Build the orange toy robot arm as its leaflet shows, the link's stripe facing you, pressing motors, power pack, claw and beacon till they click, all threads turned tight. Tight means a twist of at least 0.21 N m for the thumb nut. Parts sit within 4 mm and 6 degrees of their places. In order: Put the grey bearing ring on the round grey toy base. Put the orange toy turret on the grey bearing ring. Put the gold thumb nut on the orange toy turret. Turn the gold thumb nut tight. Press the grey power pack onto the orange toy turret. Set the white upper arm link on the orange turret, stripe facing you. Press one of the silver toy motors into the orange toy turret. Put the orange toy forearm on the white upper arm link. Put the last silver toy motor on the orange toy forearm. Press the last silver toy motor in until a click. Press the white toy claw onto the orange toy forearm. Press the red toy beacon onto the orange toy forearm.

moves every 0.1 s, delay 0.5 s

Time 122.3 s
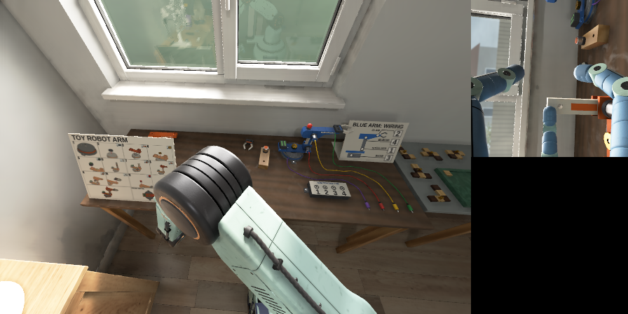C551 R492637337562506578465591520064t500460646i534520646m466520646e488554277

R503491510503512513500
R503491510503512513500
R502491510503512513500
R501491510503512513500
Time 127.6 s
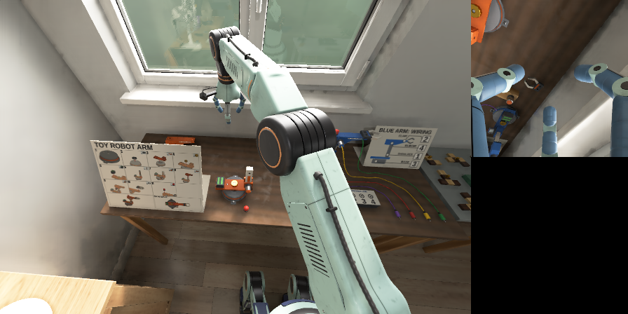C551 R492606390501599512505488599064t500460646i534520646m466520646e525554301

B511539500
B511539500
B511537500
B511537500
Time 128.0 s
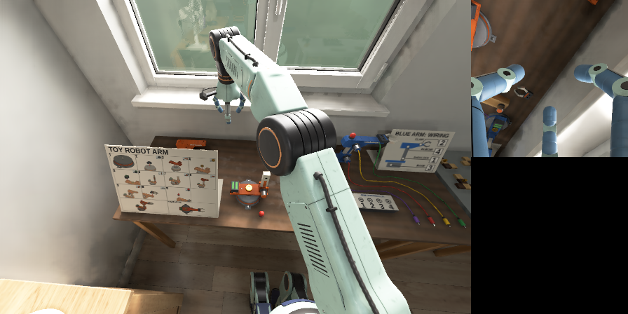C551 R492606390501599512504488599064t500460646i534520646m466520646e523554301

B511536500
B510536500
B509534500
B509532500
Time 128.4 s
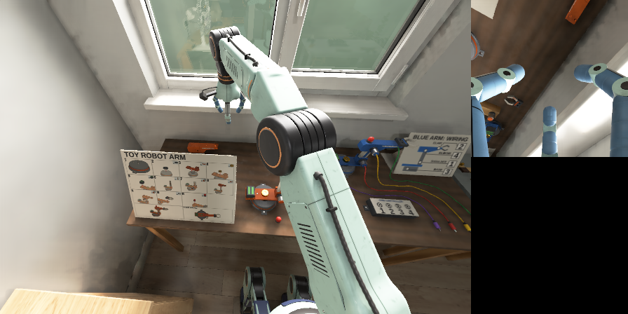C551 R492606390501599512505488599064t500460646i534520646m466520646e525554301

B509530500
B508528500
B508526500
B507524500
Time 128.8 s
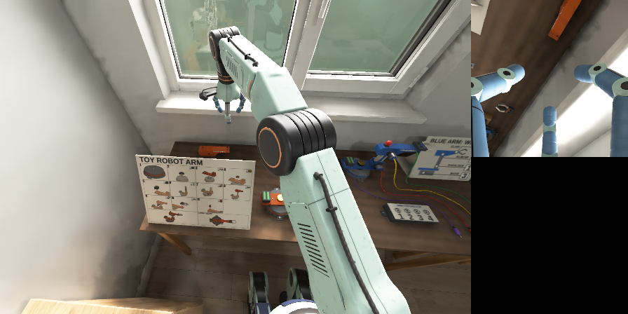C551 R492606390501599512504488599064t500460646i534520646m466520646e523554301

B506521500
B505519500
B505516500
B504513500
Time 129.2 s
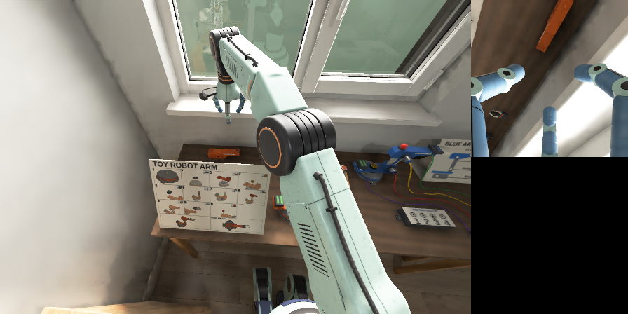C551 R492606390501599512505488599064t500460646i534520646m466520646e524554301

B503509500
B502506500
B501503500
hold
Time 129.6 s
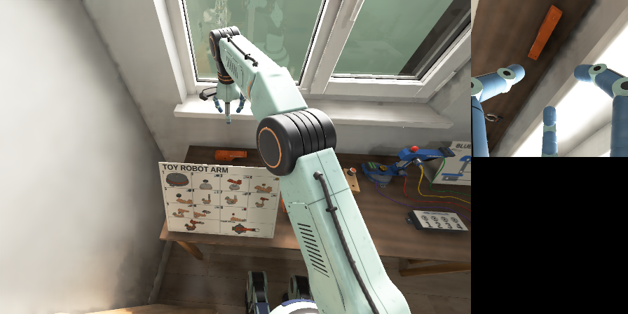C551 R492606390501599512505488599064t500460646i534520646m466520646e524554301

hold
R503511493
R506523484
R509532477
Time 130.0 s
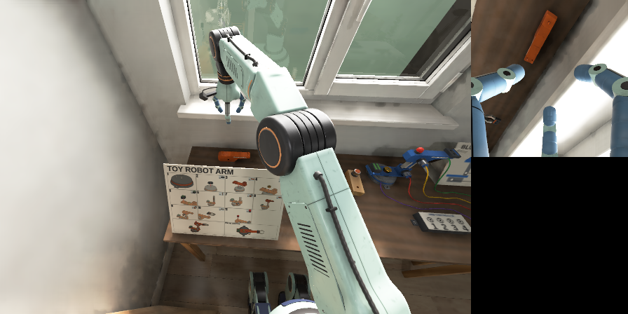C551 R492606390501599512505488599064t500460646i534520646m466520646e523554301

R510540475
R508546483
R504550493
R498548509
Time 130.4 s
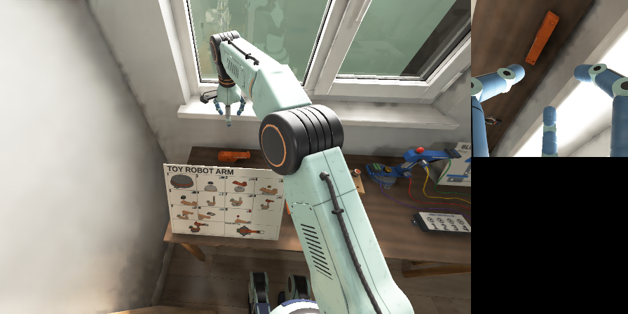C551 R493609387501599512505488599064t500460646i534520646m466520646e524551300

R494546521
R492545526
R493543525
R495539518
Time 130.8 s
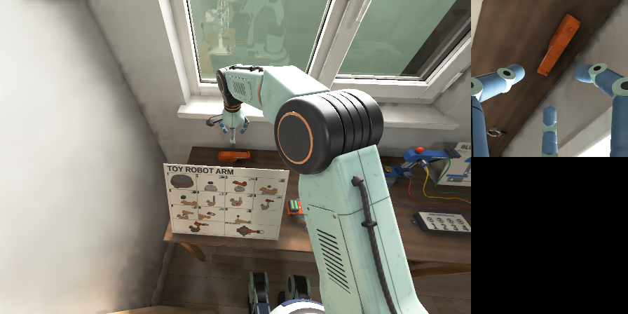C551 R496628379501599512505488599064t500460646i534520646m466520646e528541294

R497533511
R499518505
hold
hold
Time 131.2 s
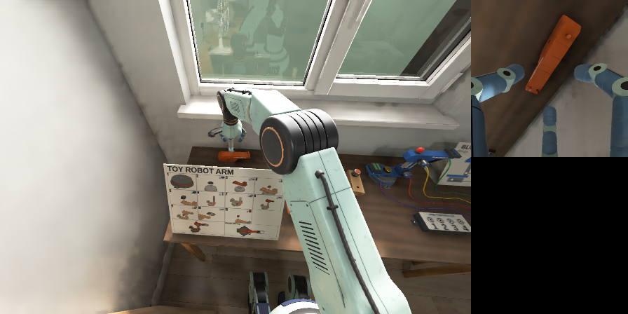C551 R494646386501599512505488599064t500460646i534520646m466520646e524555302

hold
R500500500
R500505500
R499513501
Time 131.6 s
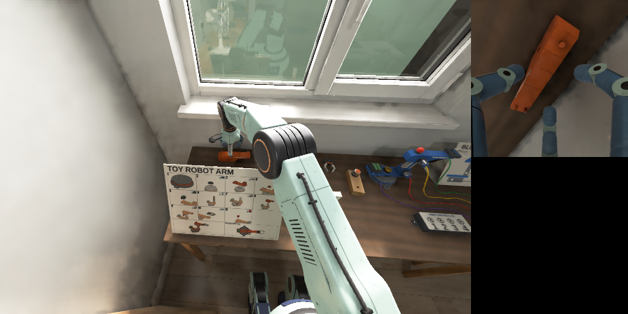C551 R493659392501599512505488599064t500460646i534520646m466520646e522567308

R498518501
R499519501
R499518502
R500517502
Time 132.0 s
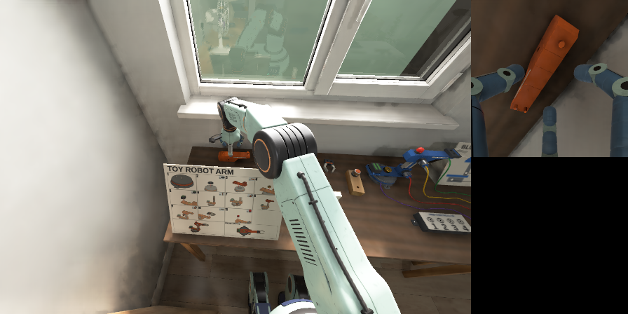C551 R493659392501599512505488599064t500460646i534520646m466520646e522567308

R500513501
hold
hold
Rt500505500i495497500m505497500
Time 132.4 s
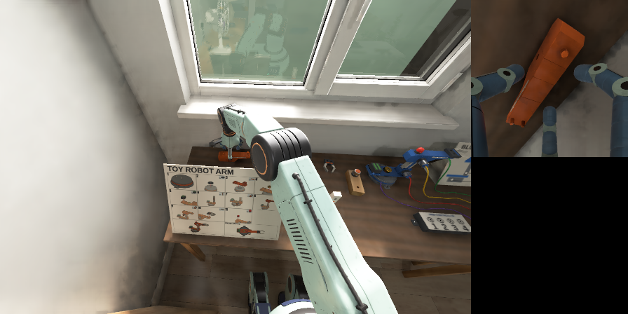C551 R493667392501599512505488599064t500460646i534520646m466520646e521571309

Rt500511500i490494500m510494500
Rt500511500i490494500m510494500
Rt500511500i490494500m510494500
Rt500511500i490494500m510494500
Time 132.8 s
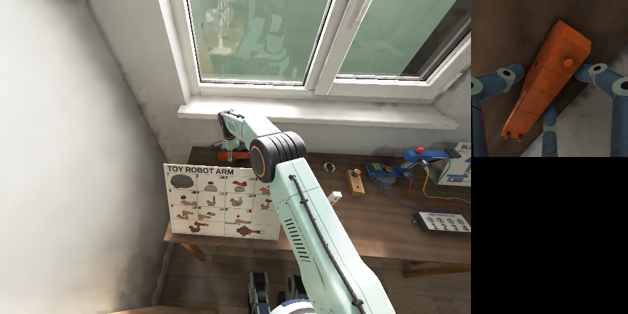C551 R493672392501599512505488599064t500460646i534520646m466520646e521575310

Rt500504499i494496498m505496498
R500501501t500514493i483488490m517489490
Rt500524488i473482481m527482481
Rt500527486i473482480m527482480
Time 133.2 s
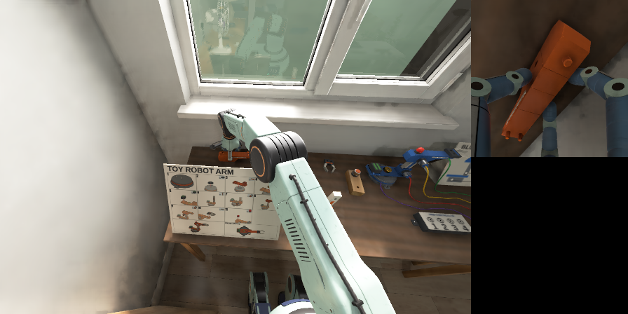C551 R493671392501599512505488599044t500470646i526515647m475515646e521575310

Rt500530485i480482485m519482486
Rt500531484i490482491m510482492
Rt500530486i491481492m509481492
Ri491480491m508480491
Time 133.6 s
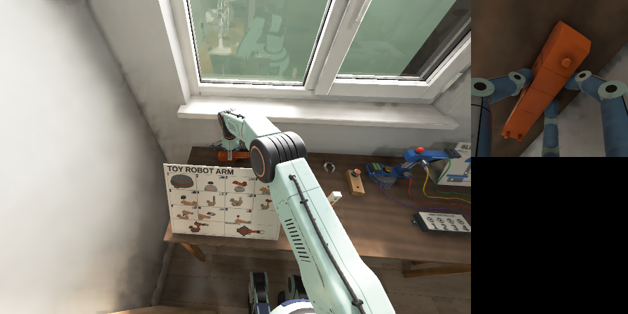C551 R492671393501599512505488599034t500471647i519514646m481514645e521575310

R500497499
R501486499t500530485i492479489m508479490
R504474497
R515468489i493479490m507479491
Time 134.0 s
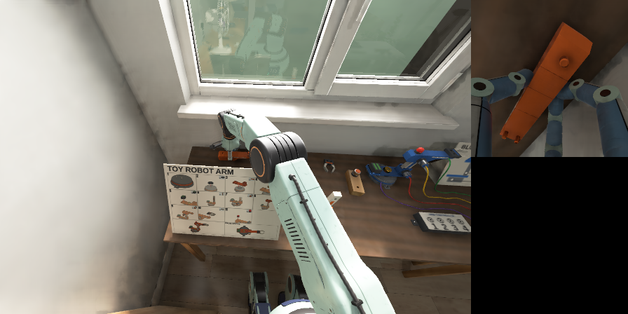C551 R493672393501599512505488599021t500471646i506512640m494512640e521576310

R527466482500500501500
R536472476t500531484i494479490m505479491
R540479473499500501500
R541482472499500502500i495478491m504479491
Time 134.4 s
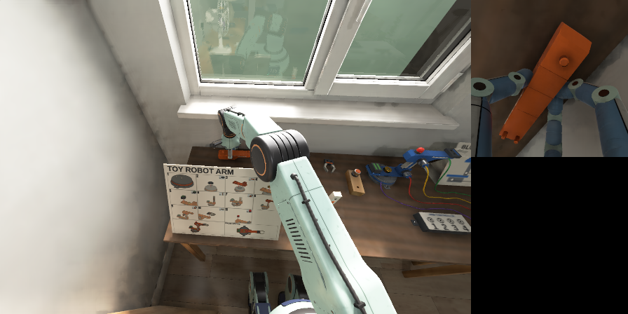C551 R493667392501599512505488599021t500471647i506512641m494512641e521573310

R542482472
R542482472499500501500i496478492m503478492
R541482473499500501500
R541482473499499501500i497478492m502478493
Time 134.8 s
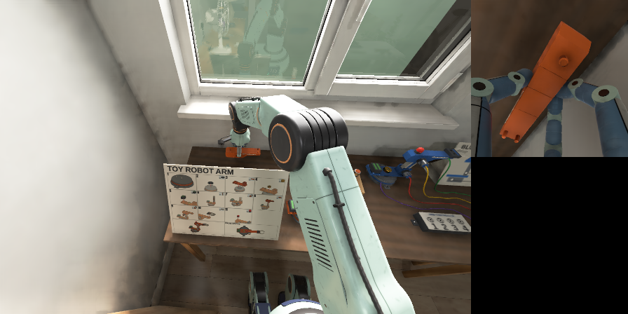C551 R505655384499599513505487599021t500471647i506511641m494511641e528554304

R542482472499499501500
R542482472499500501500t500533483i499477492m501478493
R541482473499500501500
R541482473499500501500i500477493m500478493
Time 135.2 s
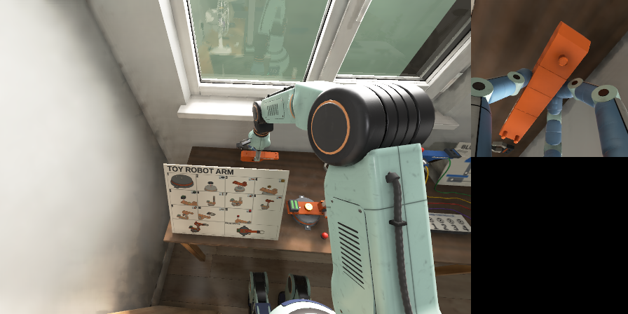C551 R523647372497599513505487599021t500470647i506511641m494511641e539538294

R542482473499500501500
R541482473499499501500
R541482473499499501500
R542482473500500501500
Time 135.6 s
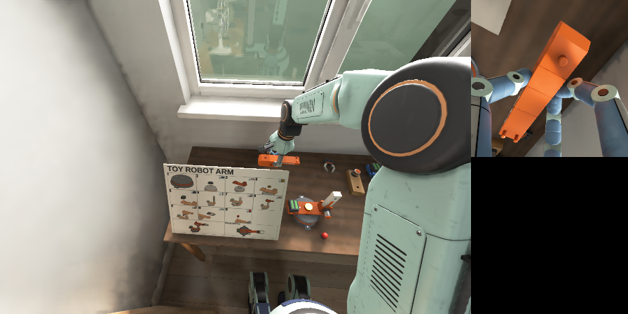C551 R542639359494599513505487599021t500470647i507510641m493510641e548526282

R542483473500500501500
R541483472499500501500
R541483472499500501500
R542484473499499501500
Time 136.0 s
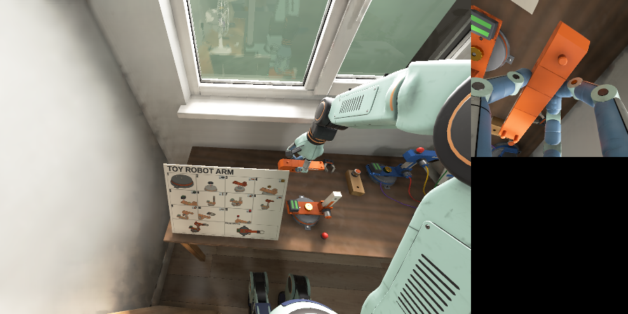C551 R560631347492599513504488599021t500469647i507510642m493510641e554518271

R540490474499499501500
R529506481
R517519489t500534482i500478493m499478494
R508516496499500500500
